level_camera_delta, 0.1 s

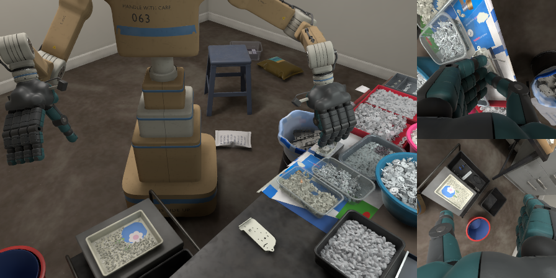R -449 592 707, 23 87 -43, -25 -37 -89, 156, tips 0 -96 181, 43 93 184, 14 93 184, -14 93 184, -43 93 184. L 402 672 843, 24 91 -34, -28 40 87, 0, tips 0 10 178, 43 -9 182, 14 -9 182, -14 -9 182, -43 -9 182. Camera 1457, 0 63 78, 100 0 0

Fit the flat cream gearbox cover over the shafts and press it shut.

R500500500t500500500i500500500m500500500r500500500l500500500 L500500500500500500500t500498499i500501500m500501500r500501500l500501500
